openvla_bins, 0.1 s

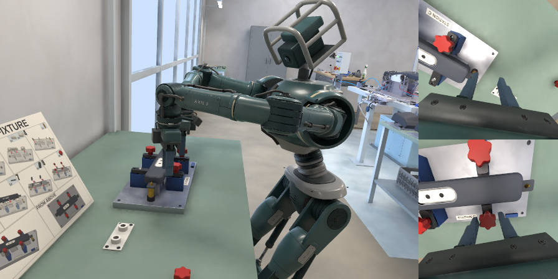R -99 37 1205, -7 96 28, -8 -28 96, 43. L -118 80 938, -7 96 28, 29 29 -91, 43. Base. Camera 482, 7 -96 -28

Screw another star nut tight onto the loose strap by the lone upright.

128 127 127 131 86 115 101 128 128 128 128 128 128 101 128 128 128
